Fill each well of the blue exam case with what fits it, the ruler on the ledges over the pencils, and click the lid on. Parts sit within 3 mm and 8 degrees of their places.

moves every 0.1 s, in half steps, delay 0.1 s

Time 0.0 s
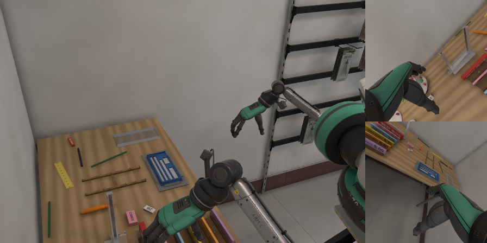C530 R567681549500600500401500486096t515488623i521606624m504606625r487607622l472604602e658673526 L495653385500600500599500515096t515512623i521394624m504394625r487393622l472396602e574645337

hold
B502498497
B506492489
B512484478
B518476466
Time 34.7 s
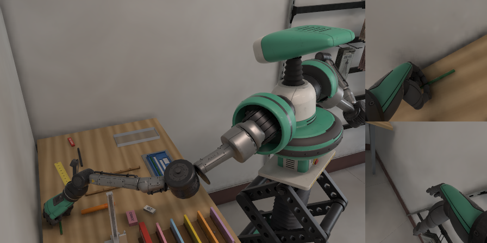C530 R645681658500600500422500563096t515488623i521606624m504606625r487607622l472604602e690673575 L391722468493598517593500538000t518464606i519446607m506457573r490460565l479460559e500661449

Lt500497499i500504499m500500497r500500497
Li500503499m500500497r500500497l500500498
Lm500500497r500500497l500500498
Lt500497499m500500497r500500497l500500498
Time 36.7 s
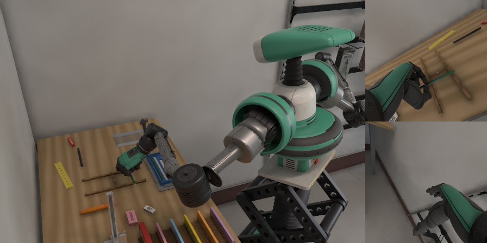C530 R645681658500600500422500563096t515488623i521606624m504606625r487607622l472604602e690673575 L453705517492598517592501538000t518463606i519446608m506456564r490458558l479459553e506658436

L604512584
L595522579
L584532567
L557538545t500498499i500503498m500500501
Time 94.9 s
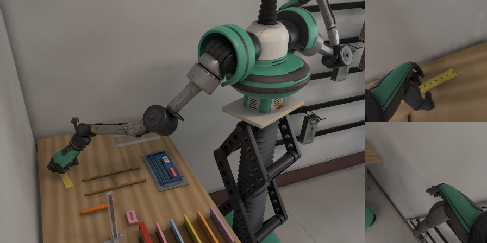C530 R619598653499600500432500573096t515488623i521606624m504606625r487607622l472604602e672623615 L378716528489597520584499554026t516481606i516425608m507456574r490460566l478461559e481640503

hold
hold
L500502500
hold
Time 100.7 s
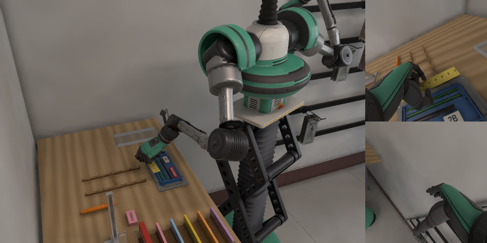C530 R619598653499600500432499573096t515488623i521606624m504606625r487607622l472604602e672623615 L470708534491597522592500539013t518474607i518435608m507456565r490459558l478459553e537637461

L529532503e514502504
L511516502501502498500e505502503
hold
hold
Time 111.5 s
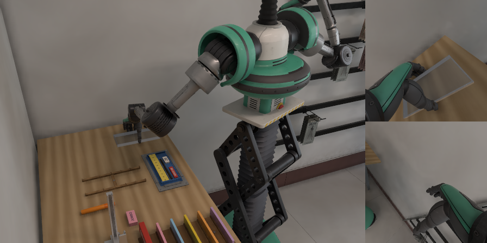C530 R619598653499600500432500573096t515488623i521606624m504606625r487607622l472604602e672623615 L444716598500600500538500407091t515506624i521400625m504400625r487400622l472399604e480639501

Lt500497500i500502500m501500500r500506500l501504502
Lt499490502i500505501m501500500r500501500l501505502
Lt499484502i500507501m500501500r500501500
Lt499481502i500508501m500504500r500502500
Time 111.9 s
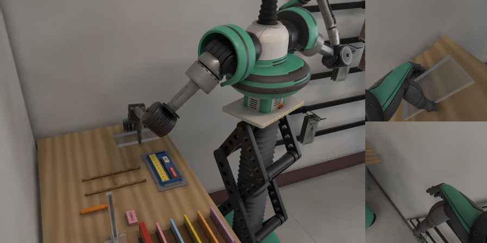C530 R619598653499600500432500573096t515488623i521606624m504606625r487607622l472604602e672623615 L444716598500600500538500407089t515505624i521402625m504401625r487401621l473405607e480639501

Lt500483502i500509502
Lm500505501r501504501
hold
Li500510501
hold
L500496500i500509501m500504500r500502500
L502480497
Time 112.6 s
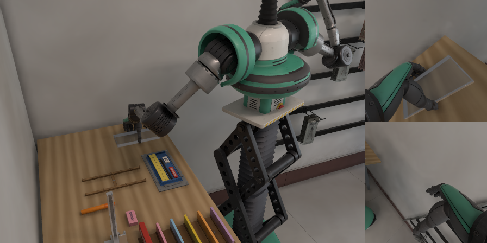C530 R619598653499600500432500573096t515488623i521606624m504606625r487607622l472604602e672623615 L444716598500600500538500407088t515504624i521402625m504401626r488402622l473406607e480639501

L506462490500498500500
L515450474500484500500
L524448458500468500500
L536456442498450499500
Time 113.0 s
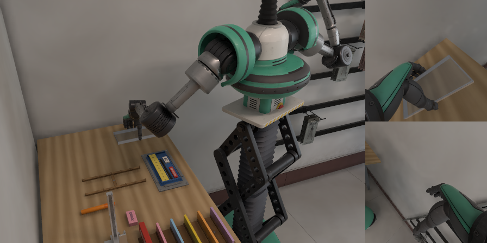C530 R619598653500600500432500573096t515488623i521606624m504606625r487607622l472604602e672623615 L447707593499600500548500412088t515504624i521402625m504401625r487401621l473406607e480637493

L544464428499436497500
L551474412501430498500
L555482400500430500500
L560490392498434499500
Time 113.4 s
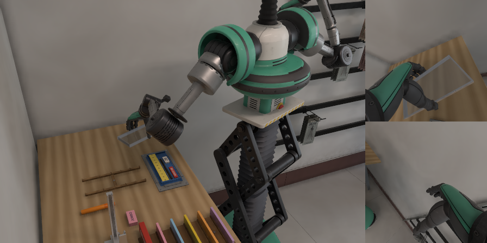C530 R619598653499600500432500573096t515488623i521606624m504606625r487607622l472604602e672623615 L455701579500600501579501438088t515504624i521402625m504401625r487401621l473406607e490636478

L563496388498440499500e548480433
L564504387498442499500e551478437
L565508388498440499500e557482445
L562514393498436499500e566494458
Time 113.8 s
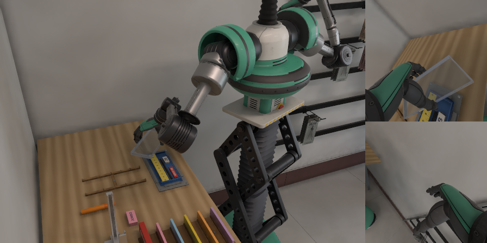C530 R619598652499600500432500573096t515488623i521606624m504606625r487607622l472604602e672623616 L468700556500600502597501477088t515504624i521402625m504401625r487401621l473406607e500632465

L556518403497432498500
L544522424497434498500t499483501r500503501
L531524446498442499500
L520528465498460499500
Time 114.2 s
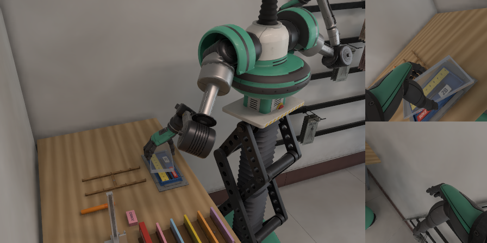C530 R619598652499600500432499573096t515488623i521606624m504606625r487607622l472604602e672623616 L478704538499600502597500523088t515504624i521402625m504401625r487401622l473406607e515635461

L512530479498480499500
L506520490498492499500
L502508497498498499500
hold
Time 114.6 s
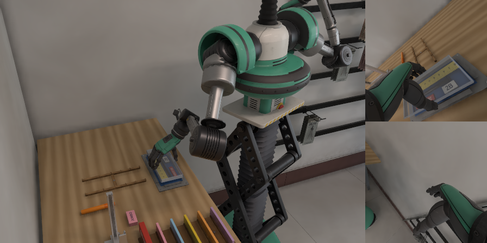C530 R619598653499600500432500573096t515488623i521606624m504606625r487607622l472604602e672623616 L480708534499600501593500537088t515504624i521402625m504401625r487401622l473406607e519637462

hold
L502500501498500503500
L503502506498500508500
L506504510499500513500e502512513
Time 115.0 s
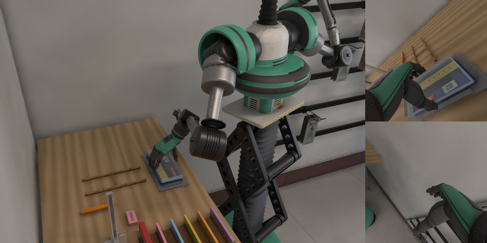C530 R619598653499600500432500573096t515488623i521606624m504606625r487607622l472604602e672623616 L480708535498600500593502537088t515504624i521402625m504401625r487401622l473406607e519638463

L506506510500500516500
L506508506500500516500
L501506505500500512500
L498504508
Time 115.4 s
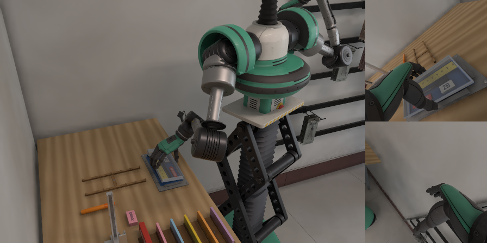C530 R619598653499600500432500573096t515488623i521606624m504606625r487607622l472604602e672623615 L481710536487599500592512536088t515504624i521402625m504401625r487401622l473406607e520640465

L496504507496498500500t501483502i499509502r501502500
L497508505490498497500
L495506501490500497500
L492504498
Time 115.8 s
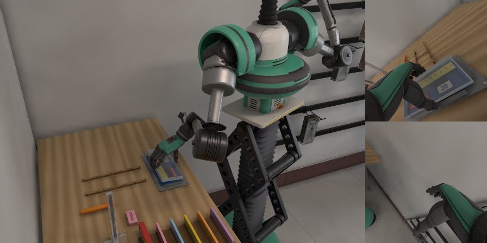C530 R619598653499600500432500573096t515488623i521606624m504606625r487607622l472604602e672623615 L480711537487599495592513537088t515504624i521402626m504401625r488401622l473406607e520643468

L491504495503500490500
L493508496509500480500
L493508496508500479500
L497508498505500487500
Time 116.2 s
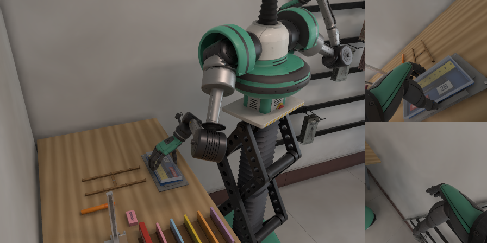C530 R619598653499600500432499573096t515488623i521606624m504606625r487607622l472604602e672623615 L479713537496600498593504537088t516504624i521402626m504401625r488401621l473406607e519641466

L500506500
hold
hold
Lt500492501i500505501m500502500r500501500
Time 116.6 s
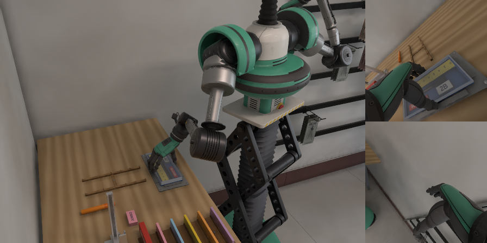C530 R619598653499600500432500573096t515488623i521606624m504606625r487607622l472604602e672623615 L479714537500600500593500537089t516505624i521401625m504401625r488401621l473406607e519641466

Lt500501500i500501500m500501500r500501500
Li500499500m500499500r500499500l500499500
Lt500501500i500498500m500498500r500498500
Lt500501500m500497500r500497500l500498499
Lt500502500i500498500m500497500r500497500l500497499
Lt500504499i500497499m500497500r500496500l500495497
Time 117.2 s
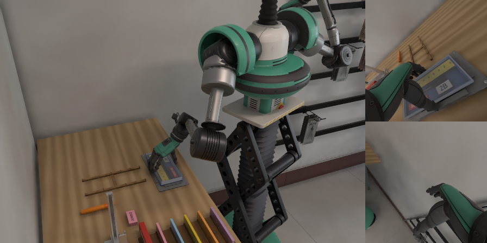C530 R619598653499600500432500573096t515488623i521606624m504606625r487607622l472604602e672623615 L479714537500600500593500537095t516508624i521398625m504398625r488398621l473405607e519641466

Ll500493497
Li500499500l499493496
Lt500501500m500499500l499494497
hold
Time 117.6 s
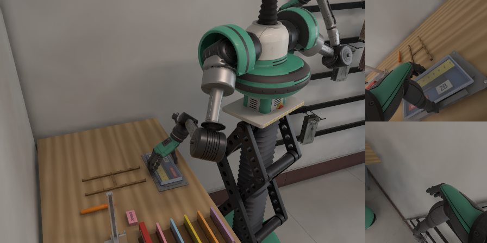C530 R619598653499600500432500573096t515488623i521606624m504606625r487607622l472604602e672623615 L479714537500600500593500537096t515511623i521396625m504396625r488396621l473400604e519641466

hold
hold
hold
L500496500
L500492500
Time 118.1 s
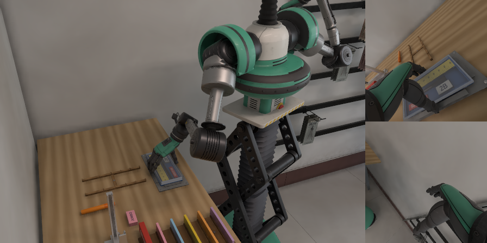C530 R619598653499600500432500573096t515488623i521606624m504606625r487607622l472604602e672623615 L479713537500600500593500537096t515511623i521396625m504396625r488396621l472397603e519641466

L502484501
L503476502e493494496
L504478500
L502488501
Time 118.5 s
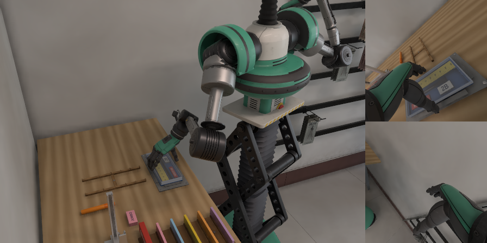C530 R619598653499600500432500573096t515488623i521606624m504606625r487607622l472604602e672623615 L480709537500600500593500537096t515511623i521396625m504396625r488395621l472397603e518640465

hold
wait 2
Lt500491501i500505501m500505500r500506500l500504502
Lt500485501i500511501m500511500r500511500l500508504
Lt499486501i500512500m500512500r500512500l500508504
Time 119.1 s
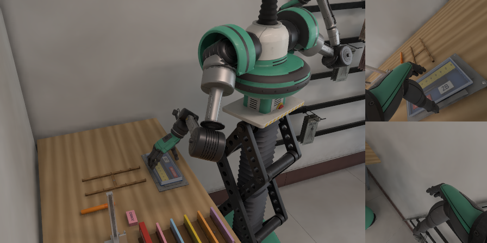C530 R619598653499600500432500573096t515488623i521606624m504606625r487607622l472604602e672623615 L480709537500600500593500537087t516503625i521402626m504401625r488401622l472401605e518640465

Lt499496500i500509499m500511500r500505500l500506503
Lt500497500i500502500m500505500r500505500
Lt500497500m499500500r500504500l500504502
L500504500t500489500i500503500m500501500
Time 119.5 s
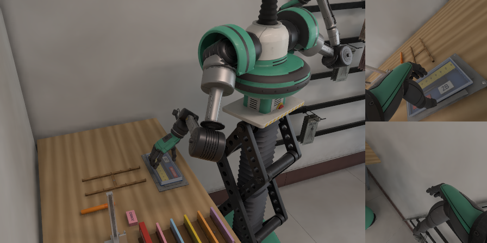C530 R619598653499600500432500573096t515488623i521606624m504606625r487607622l472604602e672623615 L480709537500600500593500537072t515497625i521410626m504410625r488409621l472406608e518640465

L500510500t500499500i500499500m500501500
L500514500t500493500i500503500m500504500
L503516499t500504500i501500500m500501500
L503518499t500504499
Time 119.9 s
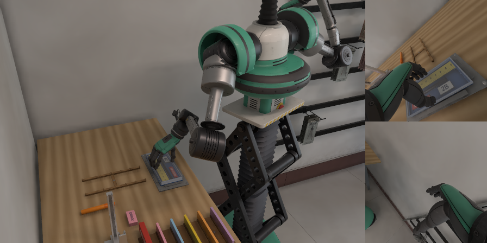C530 R619598652499600500432499573096t515488623i521606624m504606625r487607622l472604602e672623615 L479710537499600500593501537065t515491625i520411626m504411625r488411621l472409609e518640465

L503520499t500505499
L503522499t500505500i501501500m501501501
Lt501506501
L504522500
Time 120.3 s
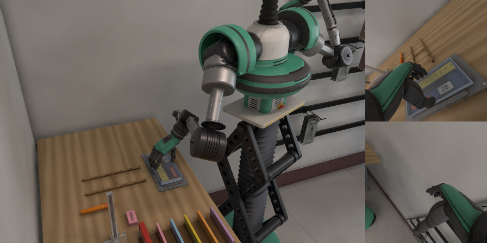C530 R619598652499600500432499573096t515488623i521606624m504606625r487607622l472604602e672623615 L479710537499600500593501537066t515492624i521412625m504412625r488411621l472409609e519640465

Lt501506500
Lt501507500
Li501500499
hold
Lt501508499
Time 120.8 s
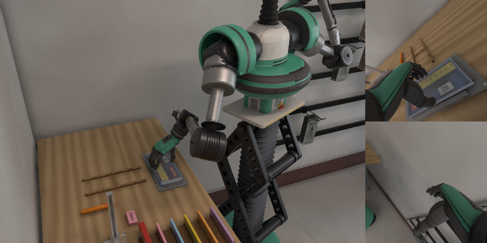C530 R619598652499600500432499573096t515488623i521606624m504606625r487607622l472604602e672623615 L479710537499600500593501537066t514493625i522413625m504412625r488411621l472409609e518640465

Li500499500
Lt502508499i499499501
Lt502508500m501499502
hold
Lt502509500
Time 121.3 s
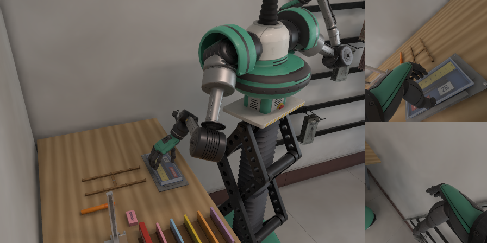C530 R619598652499600500432499573096t515488623i521606624m504606625r487607622l472604602e672623615 L479710537499600500593501537066t514493624i521412625m504412625r488411621l472409609e518641465

hold
L507524500m501498502
Lm502498502
Lt502510499
Lt502510499m502497502
L506524501t502510499
L506514501t502516499i500493500m501490502r500495500l500496498
L506494501t502523497i500486499m501483501r500489500l500491496
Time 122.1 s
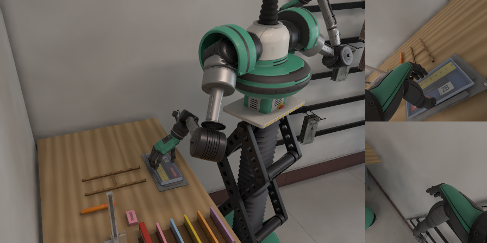C530 R619598652499600500432499573096t515488623i521606624m504606625r487607622l472604602e672623615 L479710537499600499593501537075t516500624i521410626m505411625r488410622l472409608e519641465

L500464504i500482498m501475500r500485500l500488495
L492428514t499506499i500489498m500480498r500491500
L488410528t498499501i500496499m499495499r500493500l500495497e478504510
L481414545t499497501m499504499r500496500
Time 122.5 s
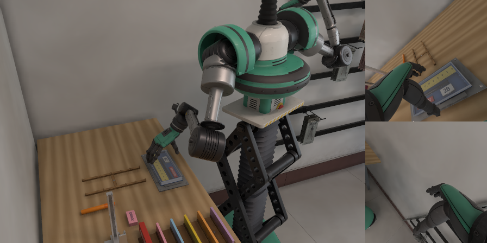C530 R619598652500600500432500573096t515488623i521606624m504606625r487607622l472604602e672623616 L479698540500600500593500537096t516515622i521394624m505388625r488396622l472398604e517640465

L478432550t499497501m499506500
L481452545
L488472528
L495488513
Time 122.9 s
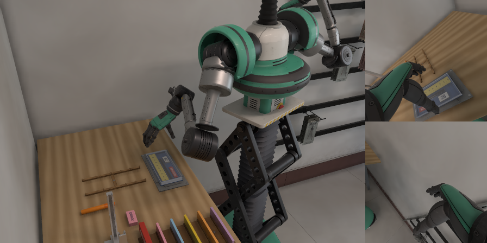C530 R619598653499600500432500573096t515488623i521606624m504606625r487607622l472604602e672623616 L475687548500600500593500537096t515512623i521394624m504394625r488393622l472398604e512646473

hold
hold
hold
hold
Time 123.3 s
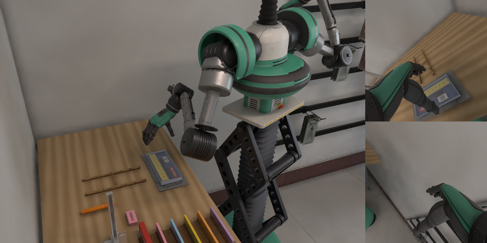C530 R619598652499600500432499573096t515488623i521606624m504606625r487607622l472604602e672623616 L475687549500600500593500537096t515512623i521394624m504394625r488393622l472398604e512646474

hold
hold
hold
hold
hold
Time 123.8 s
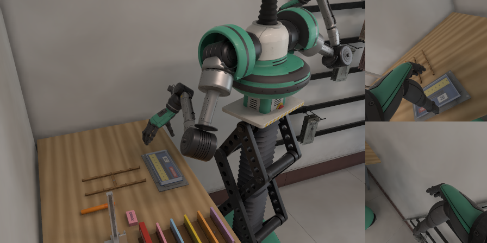C530 R619598653499600500432500573096t515488623i521606624m504606625r487607622l472604602e672623616 L475687549500600500593500537096t515512623i521394624m504394625r488393622l472398604e512646474

hold
hold
hold
hold
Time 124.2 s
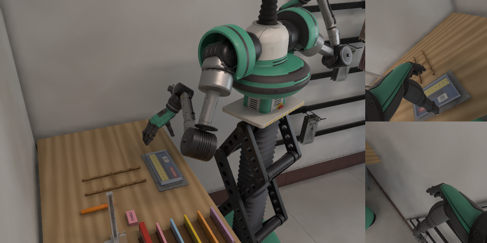C530 R619598653499600500432500573096t515488623i521606624m504606625r487607622l472604602e672623616 L475687549500600500593500537096t515512623i521394624m504394625r488393622l472398604e512646474

done
